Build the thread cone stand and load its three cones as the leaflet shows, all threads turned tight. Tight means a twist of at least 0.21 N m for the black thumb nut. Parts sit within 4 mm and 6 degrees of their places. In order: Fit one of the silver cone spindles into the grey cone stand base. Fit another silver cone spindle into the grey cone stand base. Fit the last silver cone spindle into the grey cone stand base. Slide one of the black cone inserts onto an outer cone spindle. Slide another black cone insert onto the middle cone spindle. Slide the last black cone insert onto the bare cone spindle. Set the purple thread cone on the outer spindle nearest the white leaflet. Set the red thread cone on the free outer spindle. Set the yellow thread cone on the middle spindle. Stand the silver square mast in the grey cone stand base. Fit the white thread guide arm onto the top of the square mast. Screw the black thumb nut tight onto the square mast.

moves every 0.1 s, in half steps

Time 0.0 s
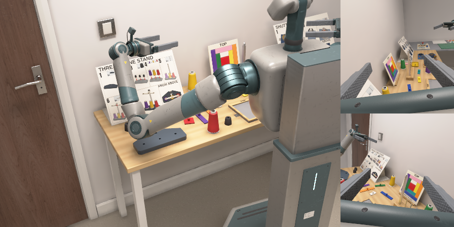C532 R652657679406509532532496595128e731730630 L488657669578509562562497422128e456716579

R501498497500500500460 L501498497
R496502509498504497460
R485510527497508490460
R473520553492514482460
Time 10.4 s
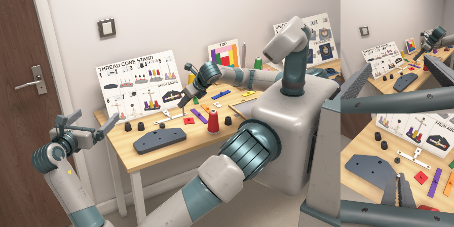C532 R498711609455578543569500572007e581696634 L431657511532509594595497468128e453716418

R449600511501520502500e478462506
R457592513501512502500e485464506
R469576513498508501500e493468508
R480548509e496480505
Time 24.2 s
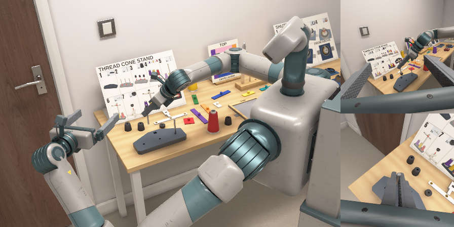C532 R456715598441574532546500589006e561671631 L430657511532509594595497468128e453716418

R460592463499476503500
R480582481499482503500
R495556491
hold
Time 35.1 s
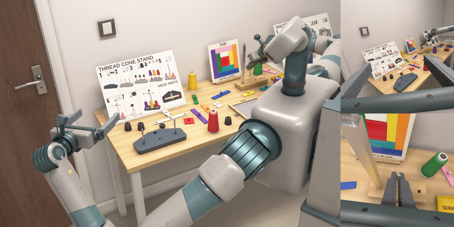C532 R597726730473575560591500541006e674663630 L431656511532510594595497468128e453716419

R535374464500496500500
R547368453500494500500
R551366445500494500500
R552364442500492500500e557480455
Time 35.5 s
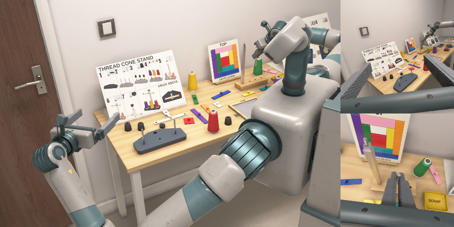C532 R603709725472575560590500543006e683658624 L431656511532510594595497468128e453716419

R546366435500492500500e551486459
R534368427500492500500e543492462
R512378412500490500500e535496468
R490392398500488500500
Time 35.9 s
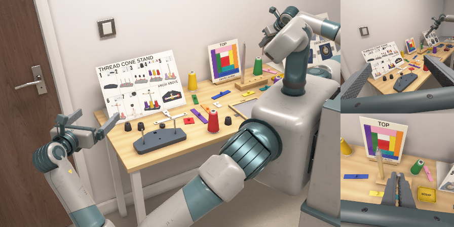C532 R608687712469575559588500547006e690656617 L431656511532510594595497468128e453716419

R460414387500486500500
R437434382500486500500
R415460380498486501500
R400476382497486499500
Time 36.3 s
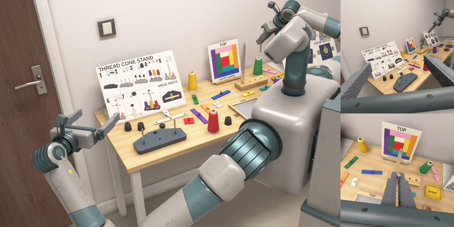C532 R601678697465574557585500552006e692655615 L431656511532510594595497468128e453716419

R392490384497486499500
R388496385498488501500
R388498385500488500500
R388498385500488500500
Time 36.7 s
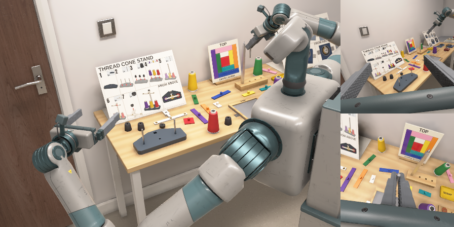C532 R582676678461575554581500558006e687655620 L431656511532510594595497468128e453716419

R389498386500486500500
R389500386498486501500
R390498385498486501500
R396498391498488501500e400496560
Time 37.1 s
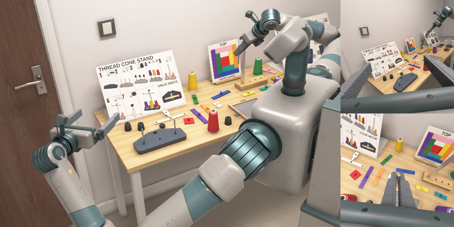C532 R565677661458575551577500564006e675656629 L431656511532510594595497468128e453716419

R424498419500490500500
hold
R484498479
hold
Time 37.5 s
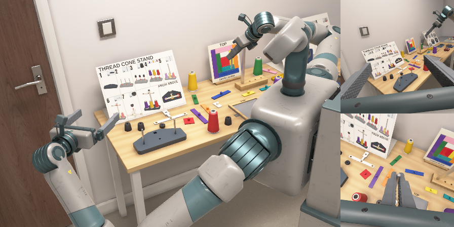C532 R558677653456575550575500566006e666655635 L431656511532509594595497468128e453716419

hold
hold
R467498466500496500500
R435498431500492500500
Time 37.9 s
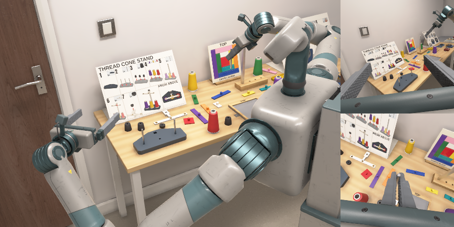C532 R556677651455575549574500567006e665655635 L431656511532510594595497468128e453716419

R407498401500490500500
R394498392500488500500
R391498387500488500500e338484547
R391498387500488500500e330478538
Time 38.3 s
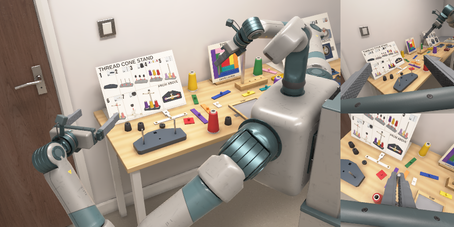C532 R539677635453575546570500571006e644653643 L431657511532510594595497468128e453716419

R393498386500488500500
R393496386500488500500
R390498385498486501500e322476503
R390498385498486501500e333454490
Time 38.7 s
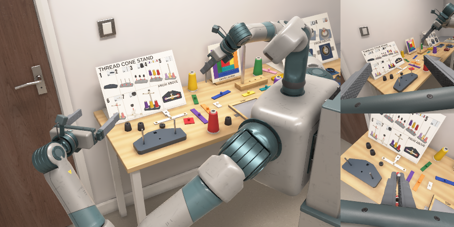C532 R522677618450575543565500576006e617650647 L431657511532510594595497468128e453716419

R391498387498486501500e337452478
R393498386501486502500e346442469
R392506389501486502500e350448459
R389516395501486502500e357464455
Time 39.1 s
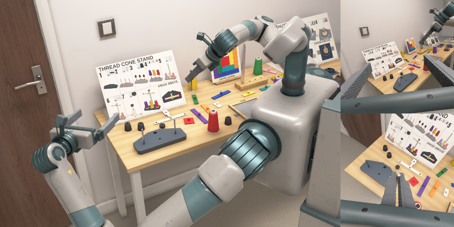C532 R505677601447575540560500580006e592641643 L431657511532509594595497468128e453716418

R388538410498486501500e368496456
R389560428498486501500
R396586456498486501500
R408606481499488503500
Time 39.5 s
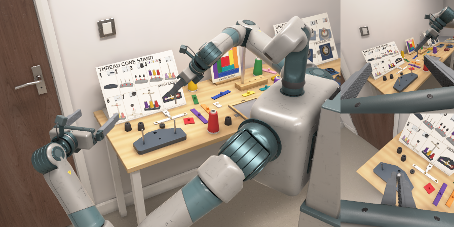C532 R490684591445575536555500584006e573642637 L430657511532509594595497468128e453716418

R423622507499490503500e469590495
R436632525501492502500
R445636541501492502500
R451636547
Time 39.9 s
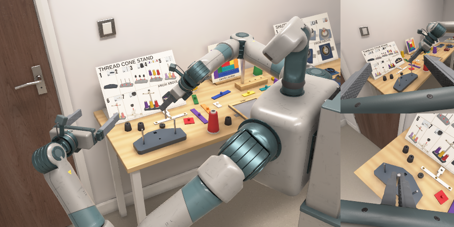C532 R478704592443575534551500586006e569656636 L431657511532509594595497468128e453716418

R455634551500494500500e517592506
R459628549501494502500e514584501
R467610542501494502500e514566501
R475588533
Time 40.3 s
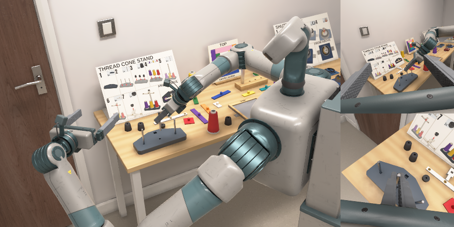C532 R470725600442575532548500588006e571668637 L431657511532509594595497468128e453716418

R485556522
hold
hold
R502502503
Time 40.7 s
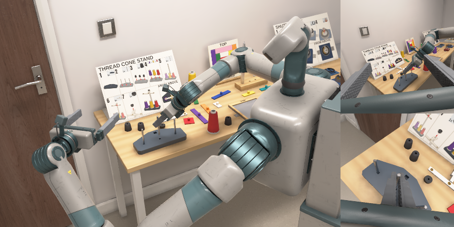C532 R469731602442575532548500588006e572673636 L431657511532509594595497468128e453716418

hold
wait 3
R505498501
hold
R505498501
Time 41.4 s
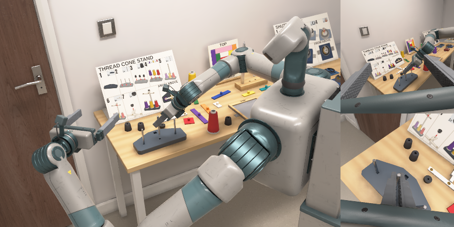C532 R469731602442575532548500588006e572673637 L431657511532509594595497468128e453716418

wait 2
R503498501
hold
R503500501
R503516501
R503534501
R503542501
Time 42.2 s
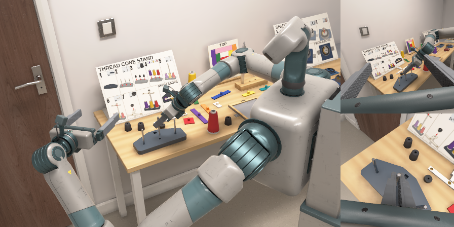C532 R469732603442575532548500588006e572674637 L431657511532509594595497468128e453716418

R504542500
R504538500
R504538500
R503530501
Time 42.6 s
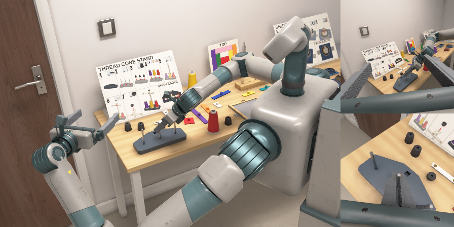C532 R469739602441575532547500588006e573679636 L431657511532509594595497468128e453716418

hold
R503506501499500498500
hold
hold
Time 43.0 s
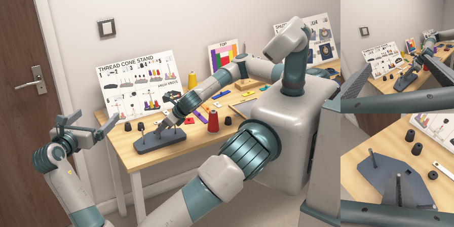C532 R469741603442575532547500588006e573680636 L431657511532509594595497468128e453716418

hold
R504500500500500500521
hold
hold
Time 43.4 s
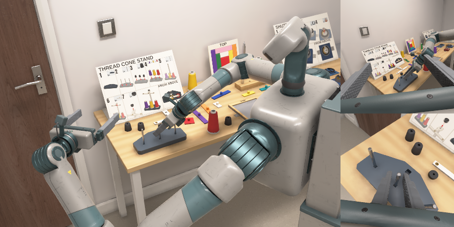C532 R469742603442575531547500588027e573680636 L431657511532509594595497468128e453716418

R502498499
R503496498
R515482494e502486503
R529462486e507476508
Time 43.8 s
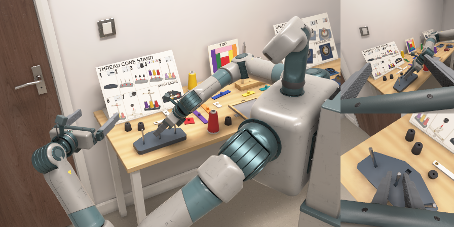C532 R470741602442575532547500588027e573680636 L431657511532509594595497468128e453716418

R545440479e511462512
R551426473
R541426479500498500500
R520436491500498500533
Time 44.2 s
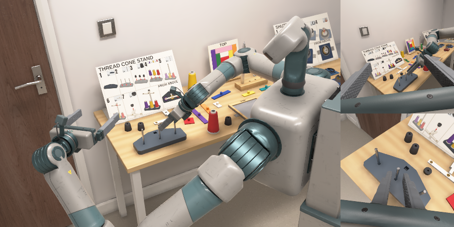C532 R476730599441575531547500588027e575674638 L431656511532509594595497468128e453716418

R491450512500496500500
R464464534500494500500
R434476558500492500500e497474502
R414486575501492502500e489484497
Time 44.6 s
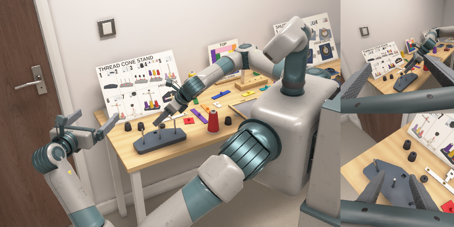C532 R470725604441575529544500590060e575670639 L431657511532509594595497468128e453716418

R399498586501492502500e480488493
R394510589502492503500e472500488
R394528589499490503500
R398546584500490504500
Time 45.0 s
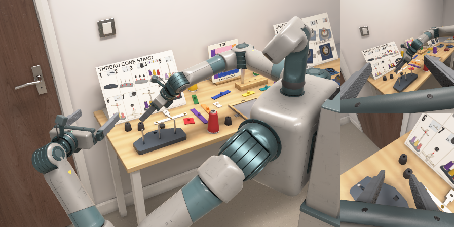C532 R456727615439575527541500591060e572669637 L431657511532509594595497468128e453716418

R407564579500490504500
R418574570502492503500
R435572556502494503500
R452560541
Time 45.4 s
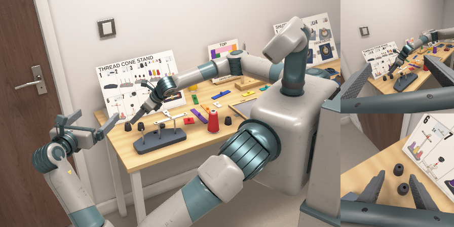C532 R441738628437574524536500593060e566675633 L430657511532509594595497468128e453716418

R473540525
R486522512501498502500e487512489
Re490500494
hold
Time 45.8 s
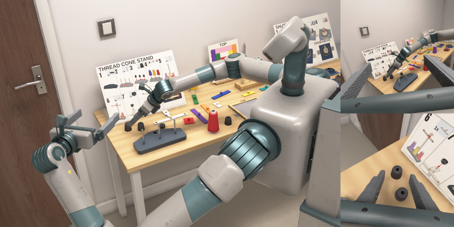C532 R438742630437573524535500593060e564677632 L431657511532509594595497468128e453716418

hold
hold
R492510502
R481522506
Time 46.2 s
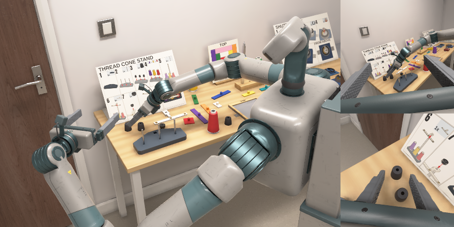C532 R438743630437573524535500594060e563677631 L431657511532509594595497468128e453716418

R468538512
R460548514
R462546515
R468538512
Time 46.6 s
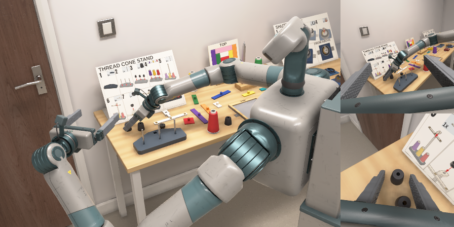C532 R432749632437574524535500594060e558681627 L430657511532509594595497468128e453716418

R480522509
hold
hold
R501498502501500502460
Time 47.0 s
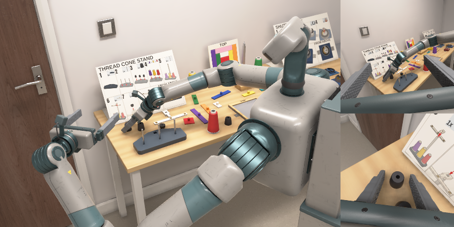C532 R430752633437574524535500594060e555683625 L431657511532509594595497468128e453716418

R503498501501500502460
R503498501501500502460
R502498499500500500490
R502498499500500500490
R502498499500500500490
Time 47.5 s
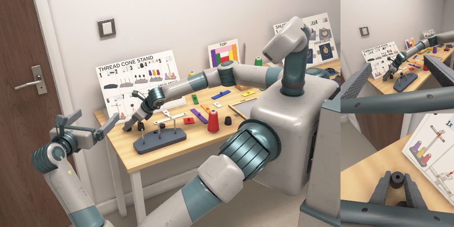C532 R429752633436573524535500594033e555683625 L431657511532509594595497468128e453716418

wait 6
R503498498
hold
hold
hold
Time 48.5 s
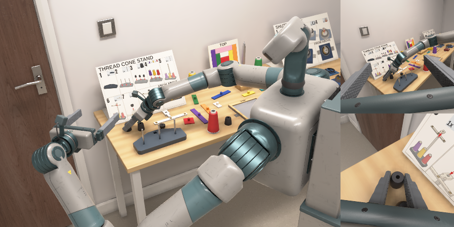C532 R429752633436573524535500594033e555683625 L431657511532509594595497468128e453716418

R504474500
R506450499
R518428492500504500500
R536418482500506500500
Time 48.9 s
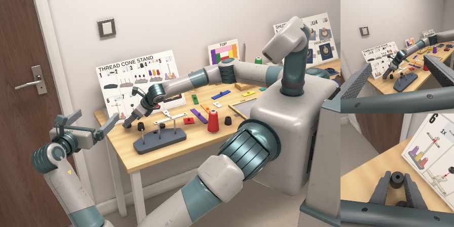C532 R431746632436573525536500593033e556680626 L431657511532509594595497468128e453716418

R557412467500508500500e535452533
R575406454500510500500e544448537
R590406444500512500500e546448536
R595406432499514498500e543452531
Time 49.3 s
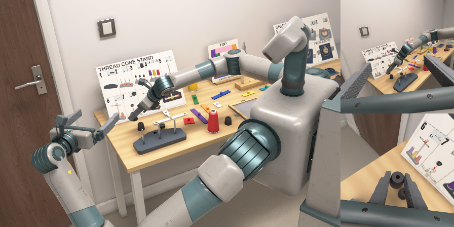C532 R441732625437573528541500591033e563673632 L431657511533509594595497468128e453716418

R594418418499516498500e524460518
R589432403499518498500e507466508
R580452387499520498500
R569470375500520500500
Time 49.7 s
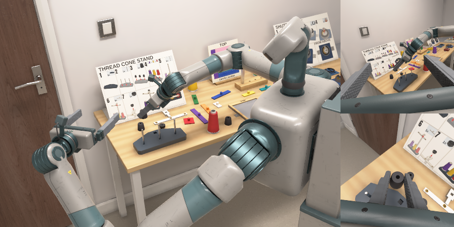C532 R454722611440573534549500587033e566667635 L431657511533509594595497468128e453717418

R556488369500520500500
R545502370500518500500
R535510388500516500500e429512453
R526512409e441514458
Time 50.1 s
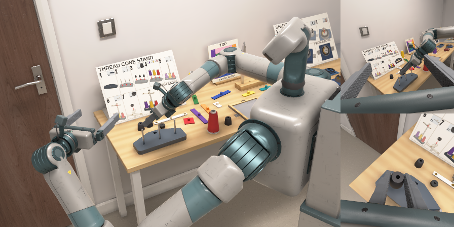C532 R461722592444573539557500582033e557669629 L430657511532509594595497468128e453716419

R517508442500508500500
hold
hold
hold
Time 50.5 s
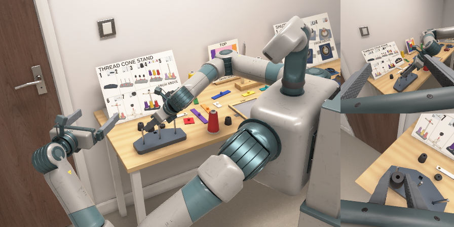C532 R462723586445573540559500581033e552670625 L431657511532509594595497468128e453716418

hold
R502498499
R500498500
R489500509
R477500520
R464502530
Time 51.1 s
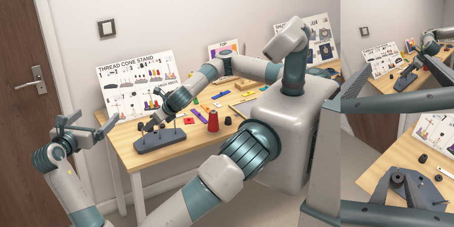C532 R461723587445573540559500581033e552670625 L431657511532509594595497468128e453716418

R457502534
R457500534
R461500529498500501500
R475502521
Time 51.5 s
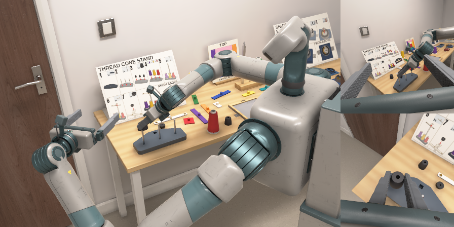C532 R454724592445573540559500581033e551670625 L431657511532509594595497468128e453716418

R487508510
R498510504
R501514502
R503524501e499508498
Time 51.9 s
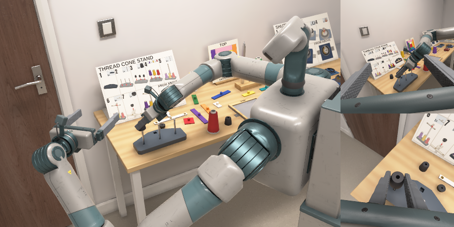C532 R452725594445573540559501581033e551671625 L431657511532509594595497468128e453716418

R503540501e497518495
R502560499
R502576499
R503582498
